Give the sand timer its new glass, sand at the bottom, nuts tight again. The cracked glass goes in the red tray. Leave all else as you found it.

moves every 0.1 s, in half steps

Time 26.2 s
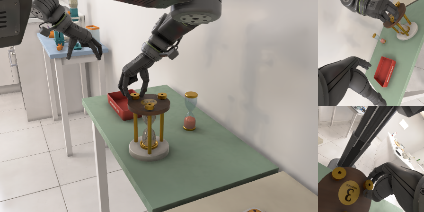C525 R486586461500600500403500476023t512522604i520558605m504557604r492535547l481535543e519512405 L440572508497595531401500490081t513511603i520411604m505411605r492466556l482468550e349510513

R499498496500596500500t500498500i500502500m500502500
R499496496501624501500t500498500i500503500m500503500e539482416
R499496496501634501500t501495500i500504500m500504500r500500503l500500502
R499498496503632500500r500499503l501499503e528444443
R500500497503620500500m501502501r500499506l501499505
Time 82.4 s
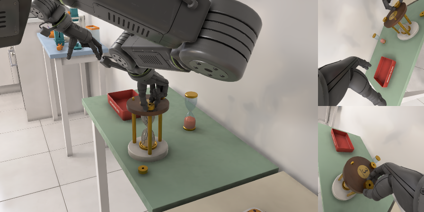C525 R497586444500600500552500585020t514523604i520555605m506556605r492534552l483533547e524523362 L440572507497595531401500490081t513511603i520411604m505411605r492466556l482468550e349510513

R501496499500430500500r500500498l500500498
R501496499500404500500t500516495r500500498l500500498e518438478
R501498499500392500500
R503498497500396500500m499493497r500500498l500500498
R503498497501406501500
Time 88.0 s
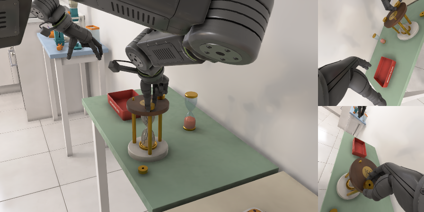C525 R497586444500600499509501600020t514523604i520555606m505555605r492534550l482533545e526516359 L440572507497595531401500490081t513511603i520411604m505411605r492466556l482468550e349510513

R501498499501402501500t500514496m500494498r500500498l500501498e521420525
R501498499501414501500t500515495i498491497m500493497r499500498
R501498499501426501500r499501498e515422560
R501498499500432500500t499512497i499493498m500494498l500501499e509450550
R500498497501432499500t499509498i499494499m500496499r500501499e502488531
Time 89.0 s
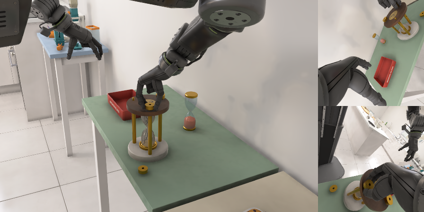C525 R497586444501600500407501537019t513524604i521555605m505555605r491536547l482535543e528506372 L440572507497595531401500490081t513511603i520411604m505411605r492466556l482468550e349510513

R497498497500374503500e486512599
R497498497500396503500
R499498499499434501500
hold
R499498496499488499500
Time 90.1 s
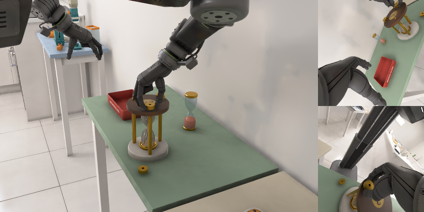C525 R497586444500600500402500481020t512522604i520555606m506555605r491536547l482535543e526508387 L440572507497595531401500490081t513511603i520411604m505411605r492466556l482468550e349510513

hold
hold
R497498497
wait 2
Rt500509498i499496499m500497498
R497498497500508500500t500503500i500498500m500499500
R497496497500538500500t500499500i500501500m500501500e506496475
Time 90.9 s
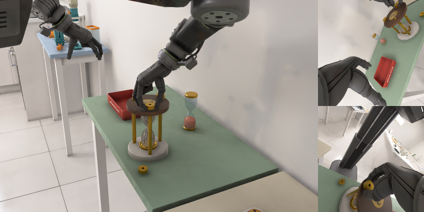C525 R497586444500600500401500483022t512521604i520555605m506556605r491536547l482535543e526508387 L440572507497595531401500490081t513511603i520411604m505411605r492466556l482468550e349510513

R497496497500576500500t500499500i500501500m500501500
R497496497500608500500t500499500i500502500m500502500e515484420
R499496496500626500500t500499500i500503500m500503500
R499498496503630500500t501496500i500506500m500506500r500500501l500500501e510464424
R500500497503626500500r500500503l500498502
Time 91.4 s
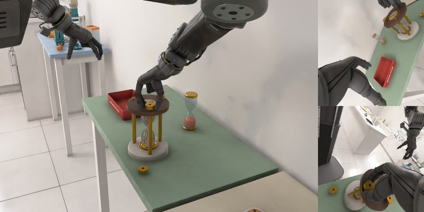C525 R497586444502600499418502557031t512517605i520560605m506561605r491536548l482535543e529504372 L440572507497595531401500490081t513511603i520411604m505411605r492466556l482468550e349510513

R499500499503610500500i500504500m500504500r500499503l500499502e505456465
R496498498503594503500r500498505l501499504e499494465
R494496500503588503500r500500503
R497496500503590503500r500500503l500500502
R500496500503604500500l500500501
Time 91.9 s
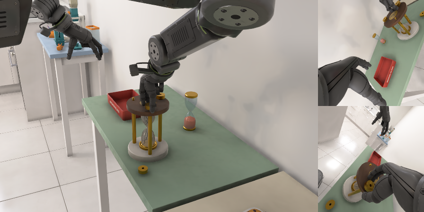C525 R496586444500600498472502596035t512516605i520563605m506563605r492535553l482534548e529504363 L440572507497595531401500490081t513511603i520411604m505411605r492466556l482468550e349510513

R503496500503620497500r500500502l500500501
R504496502503628497500l500500501
R503498503506624497500r500500501l500500501e480574522
R501498501506592497500
R499498501503554497500r500499501
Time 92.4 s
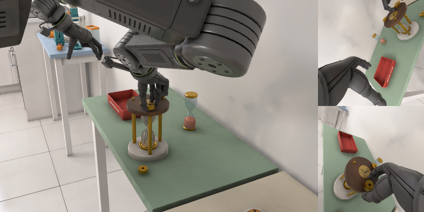C525 R497585444499600500549500587035t512515605i520563605m506563605r492534555l482534549e524521360 L440572507497595531401500490081t513511603i520411604m505411605r492466556l482468550e349510513

hold
Rl500500501
hold
Rl501499501
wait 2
R499502499
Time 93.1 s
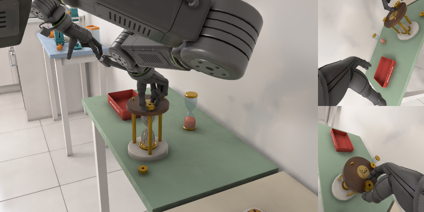C525 R496585444500600500553500585035t512515605i520563605m506563605r492534556l482533550e524522362 L440572507497595531401500490081t513511603i520411604m505411605r492466556l482468550e349510513

R500502500
hold
hold
hold
Rt500505500i500495500m500496500
R499500499500498500500t500510500i500490500m500490500
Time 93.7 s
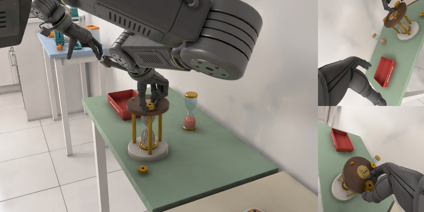C525 R497586444500600500553500585033t513516605i520562605m506563605r492534556l482533550e524522362 L440572507497595531401500490081t513511603i520411604m505411605r492466556l482468550e349510513

Rt500503500i499499500m500498500
R500500497500496500500t501508498i499497499m500497499r500500498l500500499
Rt501513496i499496498m499496498l500500498
R501500499500496500500t501512497i500495499r500500497
Rt500512497l501500498
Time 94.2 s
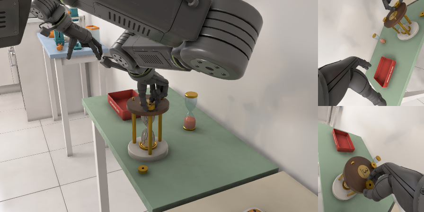C525 R496586444500600500552500586021t513523604i520556605m505557605r492533554l482533549e524522362 L440572507497595531401500490081t513511603i520411604m505411605r492466556l482468550e349510513

R500498500500492500500t500513496i499495499m500496498r500500498l501500498
R500498500500464500500t500514496m500496498r500500498
R503496500500430500500t500516495i499493498m500494498r500500498l500500498e513454476
R503496500500404500500t500515496r500500498l500500498
R504496499501394501500r500500498
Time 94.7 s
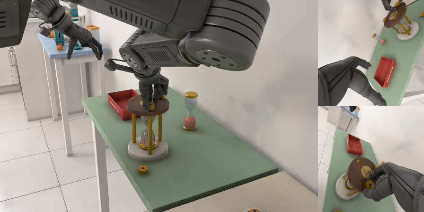C525 R496586444500600499523501597020t513523604i519556605m505556604r492533551l482533546e525517359 L440572507497595531401500490081t513511603i520411604m505411605r492466556l482468550e349510513

R503498500501400501500r500500498l500501498e521422516
R503498500501410501500r500501498
R503498500503420500500e516428548
R501498501503428500500e510446548
R501498501503430500500e505476531
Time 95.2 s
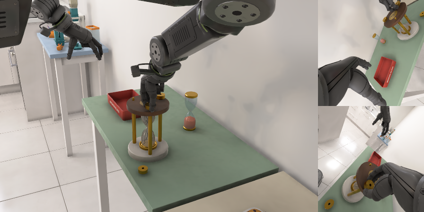C525 R497586444500600499460501592020t514523604i520556605m505556604r492534548l482534544e529502365 L440572507497595531401500490081t513511603i520411604m505411605r492466556l482468550e349510513

R500498500500426500500
R499496501500414500500
R497496500501398501500t498515496r500501499l500501499
R499496501501382504500
R499498501501372504500e489530582
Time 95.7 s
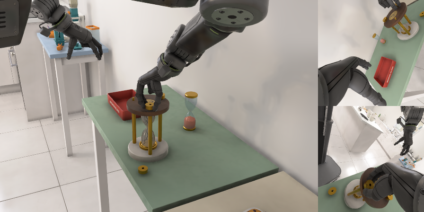C525 R497586444501600499414502551020t514523604i520556605m505556604r492535547l482535543e529506371 L440572507497595531401500490081t513511603i520411604m505411605r492466556l482468550e349510513

R497498503500374503500
R497498503500386503500r499501500e485504597
R496498501500420503500
hold
R497498500500482500500
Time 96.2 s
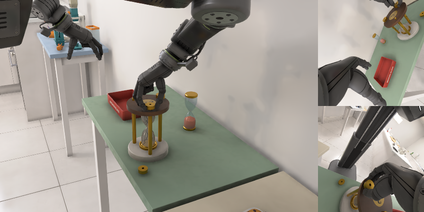C525 R497586444499600500401499483020t514523604i520556605m505556604r491536547l482535543e526508386 L441572507497595531401500490081t513511603i520411604m505411605r492466556l482468550e349510513

hold
Rt497515495
hold
Rt499508498i500496499m500497499
R496498501500502500500t501500500i500500501m500499500
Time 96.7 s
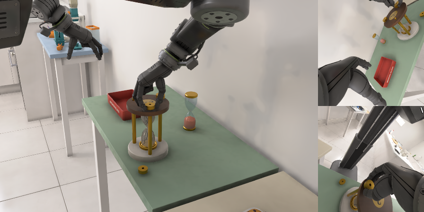C525 R497586444500600500402500481020t513523604i520556605m505557604r491536547l482535543e526508387 L441572507497595531401500490081t513511603i520411604m505411605r492466556l482468550e349510513

R496498501500522500500t501499500i500501500m500501500
R497498500500556500500t500499500i500502500m500502500e510492458
R497496497501592499500t499499500i500502500m500503500
R497496497501620499500t499498500i500503500m500503500
R497496494501630501500t500494500i500504500m500504500r500500501l500500502e512472414
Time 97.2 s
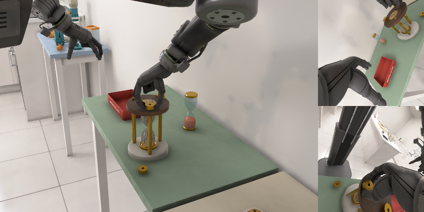C525 R497586445501600499403501523027t513520605i520559605m505560605r491536547l482535543e528506378 L440572508497595531401500490081t513511603i520411604m505411605r492466556l482468550e349510513

R497498494501630501500t500495500r500498505l500499503
R500500494501620501500i500502500l500498505e507450458
R499498499501602501500t499499500i500501500m500501501r500500502e502478462
R497496500503590503500i500501500r500500502l500500502e496522449
R496496501503588503500r500499502l501500501
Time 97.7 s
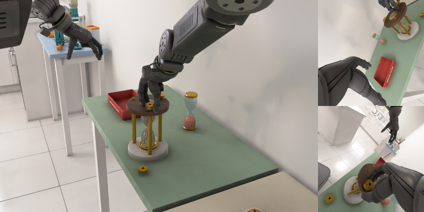C525 R497586444500600498450502586035t513515605i520562605m505563605r491534552l481533548e529501366 L440572508497595531401500490081t513511603i520411604m505411605r492466556l482468550e349510513

R499498499503596500500r500499503l501500501
R501498499503612497500l501500501
R503496500503624497500l500500501e476586478
R504496502503626497500r500501501l500500501
R503498503506608497500
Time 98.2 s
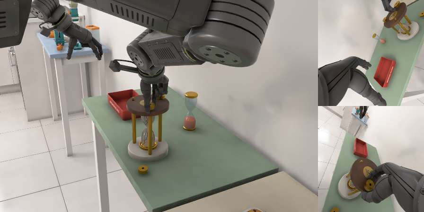C525 R497586444499600498524502597035t513515605i520563605m505563606r491533555l482533549e525517358 L440572507497595531401500490081t513511603i520411604m505411605r492466556l482468550e349510513

R501498501504570499500
R499500499
hold
R499500496
hold
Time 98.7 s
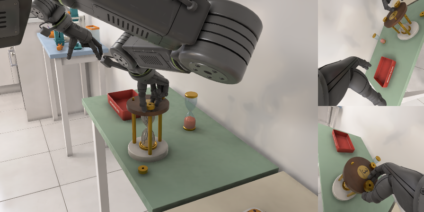C525 R497586444499600500552500586035t513515605i520563605m505563606r491534555l482533550e523523361 L440572507497595531401500490081t513511603i520411604m505411605r492466556l482468550e349510513

Rt500503500i500498500m500497500
R500500497499498499500t500509500i500493500m500492500
Rt500511500i500490500m500494500
Rt500505500i500495500m500494500
R500500497500496500500t500500499i500498500m500497499
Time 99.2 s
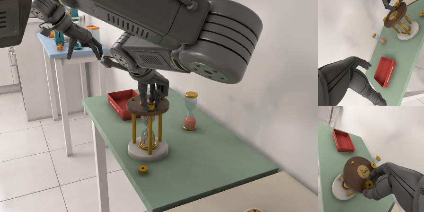C525 R497586444500600500551500586022t513522605i520556606m505557606r491534555l482533550e523523361 L440572507497595531401500490081t513511603i520411604m505411605r492466556l482468550e349510513

Rt500506498i499498499m500496498r500500499
R500500497500496500500t501513496i499495498m500494497r500500497l500500498
Rm500495498l501500498
R499498496500494500500
R499498499500464500500i499495499r500500498l501501498
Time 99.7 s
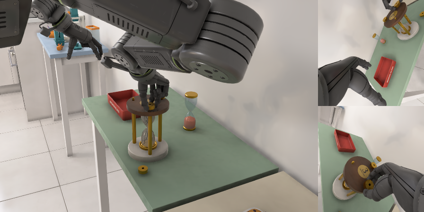C525 R497586444500600500549500587020t513523604i520556605m505555605r492534553l482533548e523523360 L440572507497595531401500490081t513511603i520411604m505411605r492466556l482468550e349510513

R500498500500428500500r500500498e515452481
R501498499500400500500t500511498r500500498l500500498
R501498499500390500500r500500498l500500498
R500498497501394501500t500512497i499494499m500494498r500500498
R499498499501404501500t500513496i499492498m500493498r500501498l500500498
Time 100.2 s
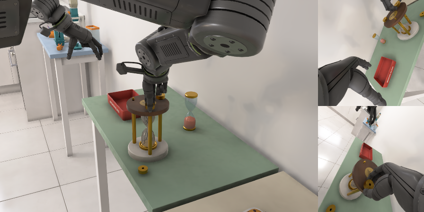C525 R497586444500600499488501599020t513524604i520556605m505556605r492534550l482534545e527511359 L440572507497595531401500490081t513511603i520411604m505411605r492466556l482468550e349510513

R499498499501412501500t500515495m500492497r500501498l500501498e517428553
R499498499500414500500
R499498499500408500500t501510497i499495498m500494498r500501499
R494496500501400501500i499494498
R494496500501384501500t501512497i499492498m500493498r500501499
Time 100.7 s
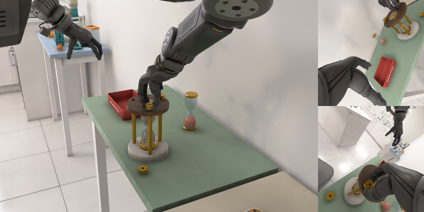C525 R497586444501600499431502572020t513524604i520556605m505556605r492535548l482535543e529503368 L440572507497595531401500490081t513511603i520411604m505411605r492466556l482468550e349510513

R496496498501370504500t500514496m500492497
R496498498501366504500t500515495e488532592
R496498498500374503500e486512599
R496498498501410501500
R497498497500450500500
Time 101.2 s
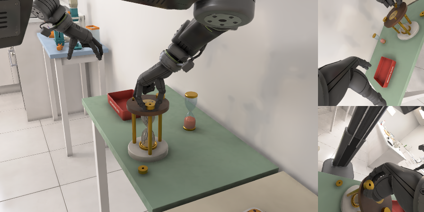C525 R497586444500600500400500494020t512523604i520555605m505555605r492536547l482535543e527508383 L441572508497595531401500490081t513511603i520411604m505411605r492466556l482468550e349510513

R497498497
hold
hold
hold
Rt501509498i499496499m500497499
R497498497500508500500t500501500i500499500m500499500
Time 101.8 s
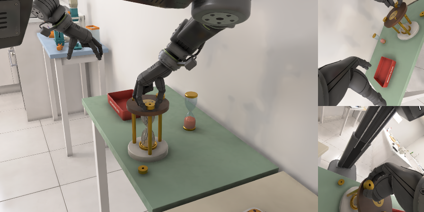C525 R497586444500600500401500486020t513522604i520555605m505555605r492536547l482535543e527508385 L440572507497595531401500490081t513511603i520411604m505411605r492466556l482468550e349510513

R499498499500536500500t500499500i500501500m500501500e505496476
R499498499500570500500t500499500i500502500m500502500
R499498499501602499500t500499500i500503500m500503500e513482427
R499498496501620499500t500498500i500503500m500503500
R499498496501628499500t500495500i500505500m500505500r500499502l500499502
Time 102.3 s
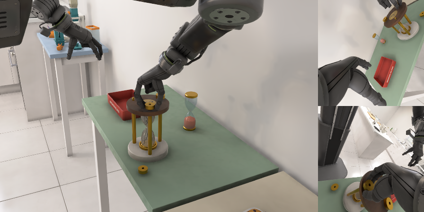C525 R497586444501600499410502543027t512519604i520559605m505559605r492536547l482535543e528506375 L440572507497595531401500490081t513511603i520411604m505411605r492466556l482468550e349510513

R499498496503624500500m500505500r500498505l500499504
R500496497503610503500i500503500r500500504e504464460
R497496500504594504500t501499500r500500502e500496456
R497496500503588503500r500500502l500500501
R499496499501590501500l500500501
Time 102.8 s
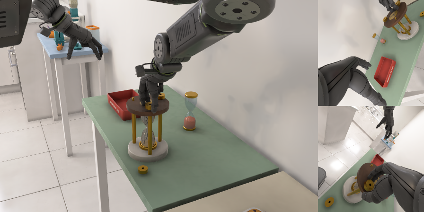C525 R497586444500600498462501592035t513515604i520563605m505563605r492534552l482534547e529503365 L440572508497595531401500490081t513511603i520411604m505411605r492466556l482468550e349510513

R501496499501604499500m501500500l500500501
R503496500503616497500r500499503l501499503
R503498500504620499500
R501498501506612497500l500500501
R501498501504580499500e487546524
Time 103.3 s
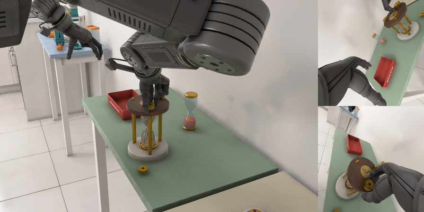C525 R497586444499600499537501593035t513515604i520563605m506563605r492533555l482533550e524519358 L440572507497595531401500490081t513511603i520411604m505411605r492466556l482468550e349510513

R499498501503544497500
hold
Rl501500501
hold
hold
